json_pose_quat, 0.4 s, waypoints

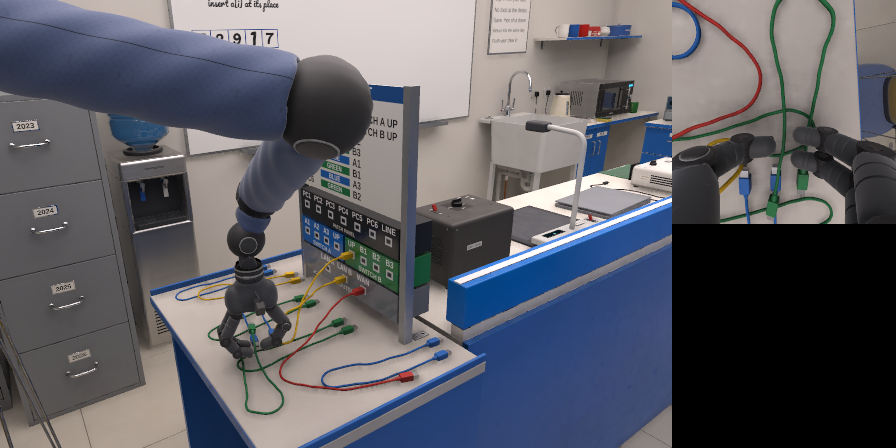R 588 -177 828, 0 0 -100, -96 29 0, 17, tips 0 -21 158, 15 19 160, -15 19 160. Base. Camera 182 -1051 1464, 55 76 -34, 80 -59 -2
{"arm": {"position": [0.588, -0.177, 0.828], "rotation": [0.001, 0.596, -0.803, 0.000], "gripper": 0.017, "thumb": [0.000, -0.021, 0.158], "index": [0.015, 0.019, 0.160], "middle": [-0.015, 0.019, 0.160]}, "base": [0.000, 0.000, 0.000]}

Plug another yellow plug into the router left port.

{"arm": {"position": [0.588, -0.177, 0.805], "rotation": [-0.002, 0.604, -0.797, 0.003], "gripper": 0.018}}
